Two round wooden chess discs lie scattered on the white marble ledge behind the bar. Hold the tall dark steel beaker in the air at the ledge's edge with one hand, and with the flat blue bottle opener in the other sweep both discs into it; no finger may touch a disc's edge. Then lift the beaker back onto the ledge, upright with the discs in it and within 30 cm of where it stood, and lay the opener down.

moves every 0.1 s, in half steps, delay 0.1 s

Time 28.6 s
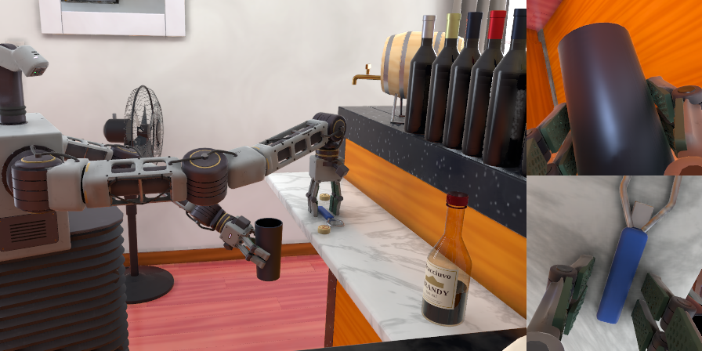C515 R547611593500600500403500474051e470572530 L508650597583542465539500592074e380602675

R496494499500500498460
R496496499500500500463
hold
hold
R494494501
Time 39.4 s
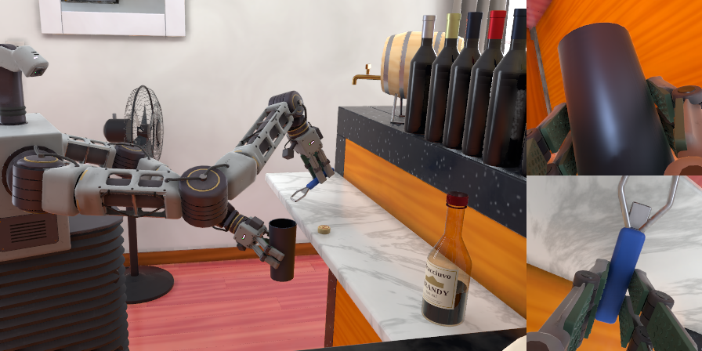C515 R547589605548585523458499591022e472579512 L519650596584542465539500592074e386599668

R545498399497538504500e498488472 L517494403500504500500
R543498399497538504500 L517496401500504500500
R543496397499538504500 L515496403500504500500
R543500397498538502500 L516496407500504500500
R543498397498540500500 L512496424500504500500
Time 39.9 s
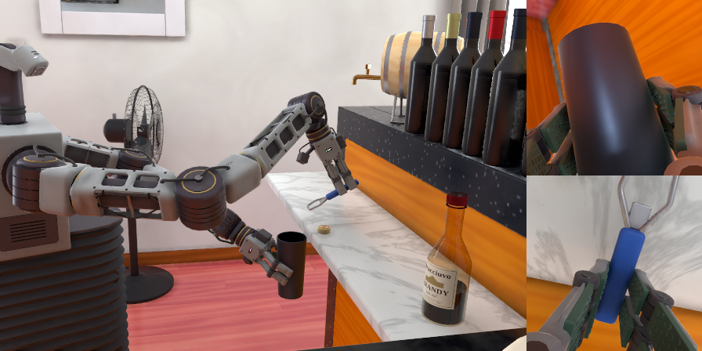C515 R561589574549587503496499600022e471577502 L525651567582543461543500590074e397599645

R543496401498540500500 L507494445
R542496404498538498500 L502494471
R537500412497534496500e501488492 L498496488
R527502430497526496500
R518500453498518498500
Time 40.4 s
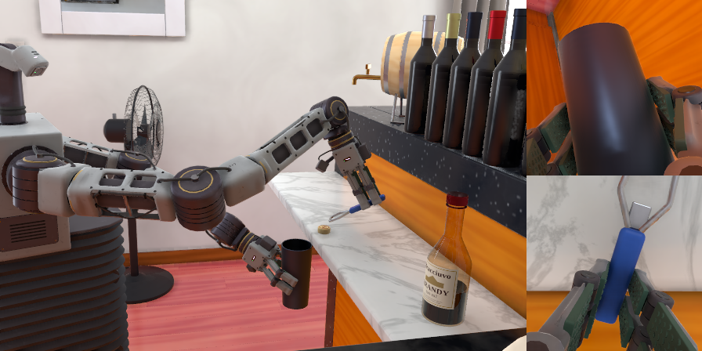C515 R571590552548587487526500597022e471575499 L527650559581543461544500590074e399599637

R509498477
R501496494
hold
hold
R496496501
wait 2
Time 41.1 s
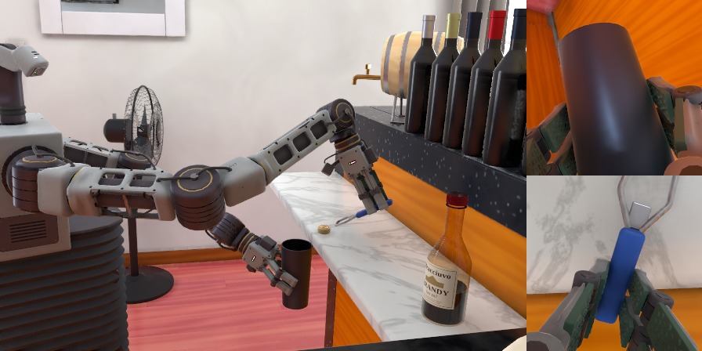C515 R573591547547587484531500595022e471574498 L527650559581543461544500590074e399599637

L494494503
R496494503
hold
L496496499
hold
R498500500
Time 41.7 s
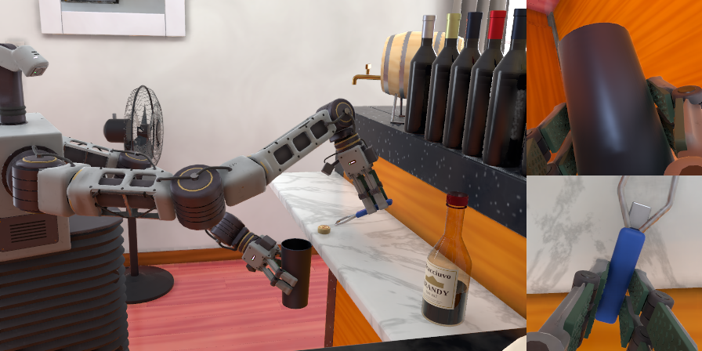C515 R573591547547587484531500595022e471574498 L527650559581543461544500590074e399599638

R498506500
R498512500
R498518500
R494518503502502500500
R486512504
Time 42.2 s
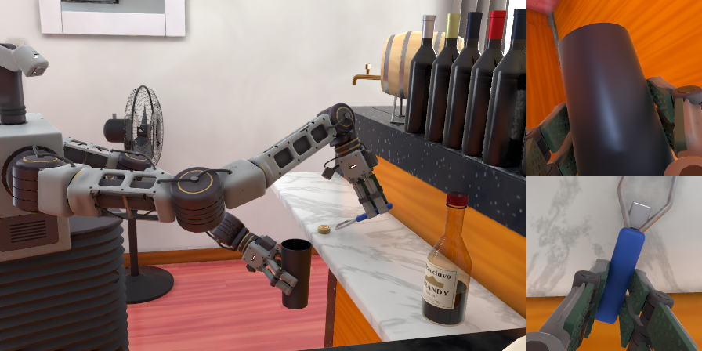C515 R574594548547587484531500595022e471576498 L527650559581543461544500590074e399599638

R477504507500500500500
R467498510
R459494514
R457496514
R455496514
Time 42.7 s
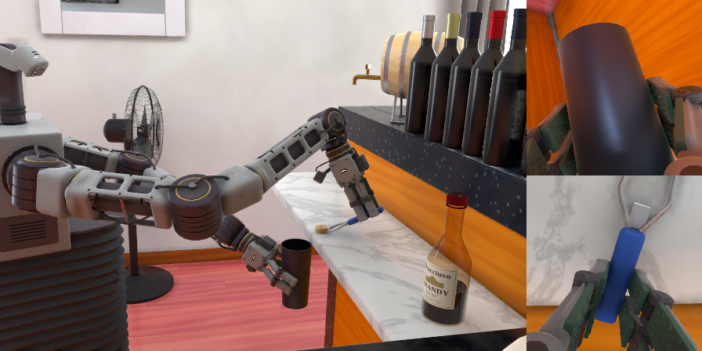C515 R568596550548587485532500595022e470579494 L527650559581543461544500590074e399599638

R455496514
R457494514
R461490513
R469482510
R481478507
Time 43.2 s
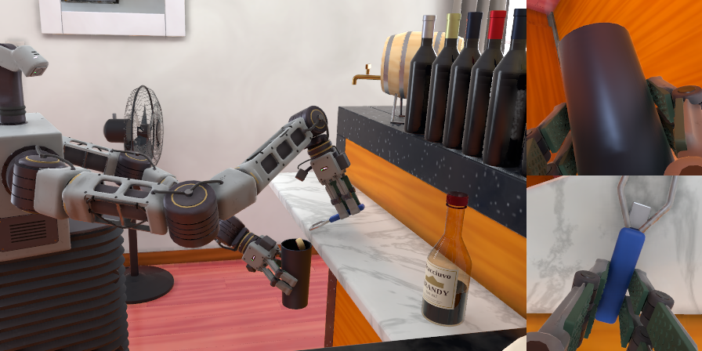C515 R557596553547587484532500595022e469581490 L527650559581543461544500590074e399599638

R488478504
R494484501
R496490501
R498494500
hold
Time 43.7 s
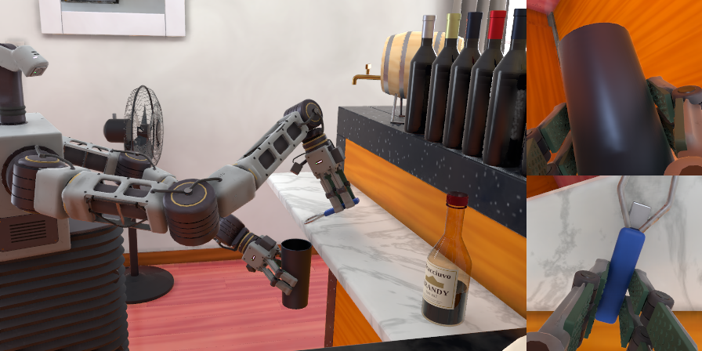C515 R555593554547587485532500595022e469580490 L527650559581543461544500590074e399599638

hold
hold
R499496494502504502500 L484496500
R502498486505508505500 L470494500
R504500473509512509500 L456482502500498498500
R507504463514516512500e499494494 L452466504500496498500
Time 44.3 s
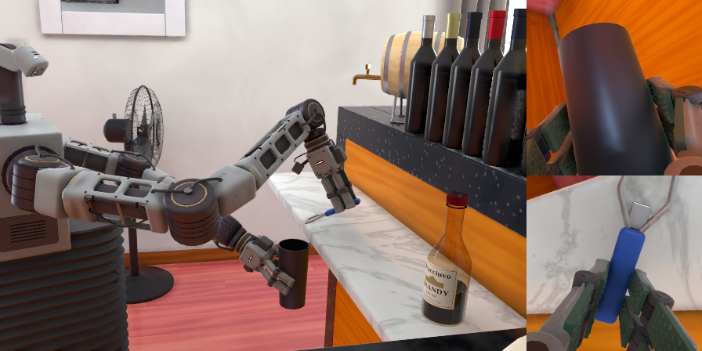C515 R555593553545588485534499594022e469580490 L524650559581543461543500590074e398600641

R510508456516520514500 L463440507500496498500
R512512452516522516500 L475414509500496500500
R512516452514522516500 L486398514500494500500
R512516454512524517500 L494390515500494500500
R512516454512524517500 L496386517500494500500
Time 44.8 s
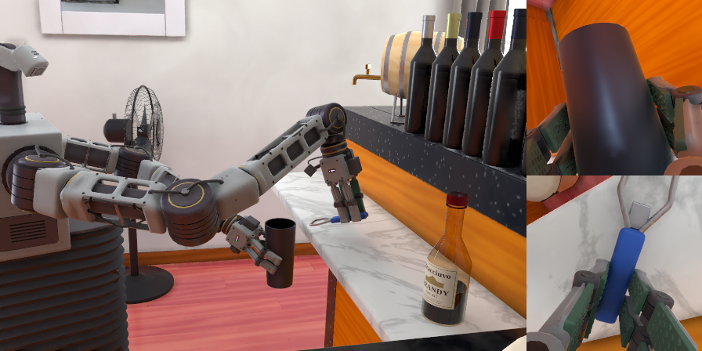C515 R559597541530595491551492586022e468579488 L516634562583542465539500592074e395596652

R512516454510522517500 L494386517
R512516454510524517500 L494388515500496500500
R512514454510524517500 L498390516500494498500
R512516454508524517500 L506396517500494498500e506452497
R510518456506522517500 L519410520500496500500e507460491
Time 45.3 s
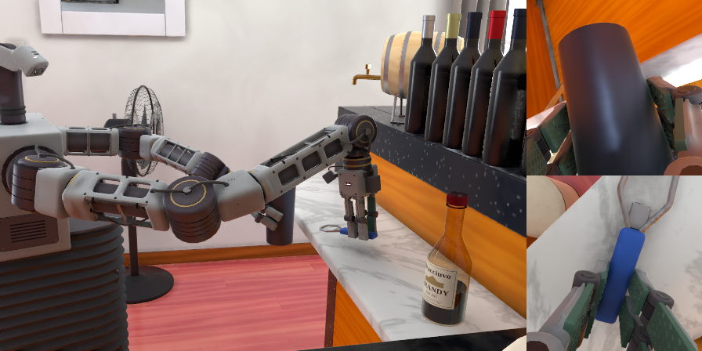C515 R563602528512599496570494571022e469578491 L515606566585542469535500594074e396579658

R507520465504518514500 L539436521500496500500
R505516475503514510500 L558458525500496498500
R500516486 L570488523
R497508496 L578500524500496498500
R494502499500500500500 L572506523
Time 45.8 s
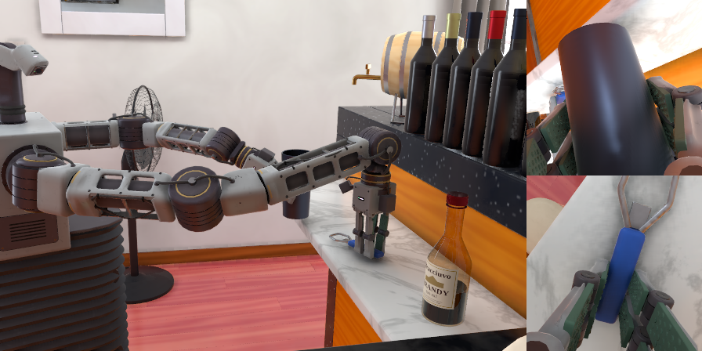C515 R566609520500600500580500560022e470576497 L530592572586543472532500595074e400571648

L559510520
R494494501 L538508515
L519506509
L504502503
hold
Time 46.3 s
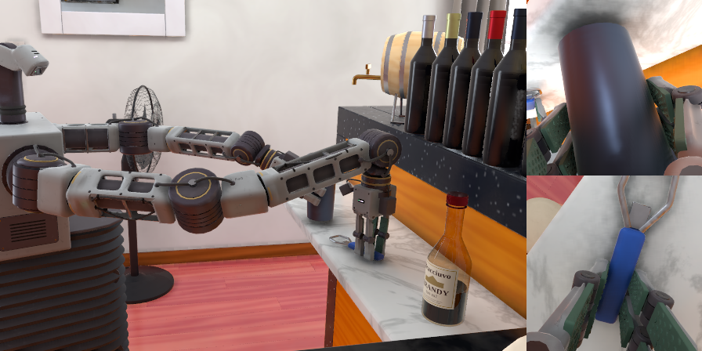C515 R566609520500600500580500560022e470576496 L543595576586542473530500595074e402572638

hold
hold
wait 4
L494498501
L494502501500498502500
L496506501501498504500
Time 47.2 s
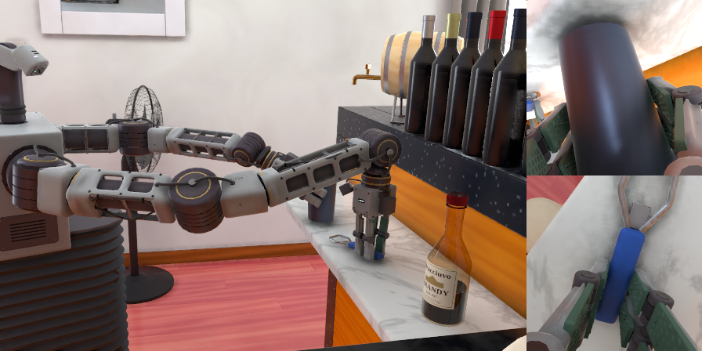C515 R566609520500600500580500560022e470576496 L543596576587542473530499595074e402573638

L496506501501500504500
L494508499
L494506501
L494508501
L496496501500500500500
